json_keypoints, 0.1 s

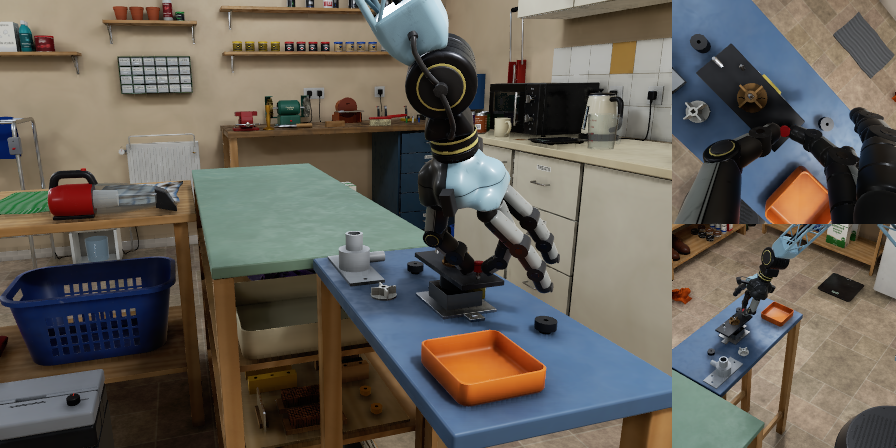R 800 113 953, 36 12 -92, 53 -85 9, 7, tips 0 -16 175, 30 94 176, 0 15 177, -30 95 177. Camera 283 -452 1204, 44 86 -25, 89 -46 -2
{"arm": {"points": [756.7, 97.9, 1063.7, 793.1, 124.3, 951.6, 807.5, 101.0, 954.2], "thumb": [0.0, -15.8, 175.1], "index": [30.3, 94.5, 176.3], "middle": [0.0, 15.0, 177.4], "ring": [-30.3, 94.8, 176.5]}}

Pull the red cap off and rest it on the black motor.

{"arm": {"points": [757.8, 98.4, 1063.6, 796.2, 121.7, 951.9, 806.7, 104.8, 953.8], "thumb": [0.0, -8.8, 173.2], "index": [30.3, 94.4, 176.6], "middle": [0.0, 4.0, 173.4], "ring": [-30.3, 94.7, 176.6]}}
